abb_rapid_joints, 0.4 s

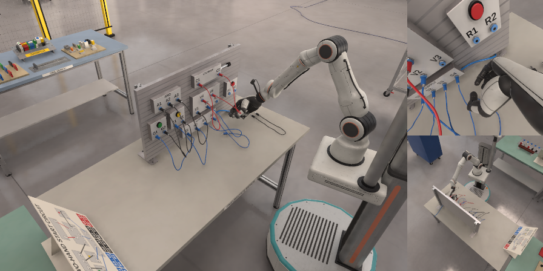R joints 21 31 114 84 33 -40, 697 -48 97, 33 78 -54, 65 -60 -47, 10, tips 24 44 155, 25 90 157, 9 61 105, -14 57 93, -31 56 84. Torso joints 531. Base. Camera 130 1257 1093, 39 -68 -63, -86 -51 1
MoveAbsJ [20.8,31.3,114.1,84.2,33.0,-40.4], vmax, fine, tool0;
g_MoveTo 10.4;
Set_thumb [24.3,43.9,155.2];
Set_index [24.8,89.7,156.8];
Set_middle [8.7,61.5,104.8];
Set_ring [-13.9,57.2,93.4];
Set_little [-30.6,55.9,84.3];
Set_torso [530.8];
Set_base [0.0,0.0,0.0];

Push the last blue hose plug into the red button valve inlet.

MoveAbsJ [19.6,30.5,116.6,98.7,32.3,-76.4], vmax, fine, tool0;
g_MoveTo 10.5;
Set_thumb [24.3,44.0,155.2];
Set_index [25.1,89.6,156.8];
Set_middle [8.6,61.8,105.2];
Set_ring [-14.0,57.5,93.2];
Set_little [-30.3,55.9,84.4];
Set_base [0.1,0.0,0.0];
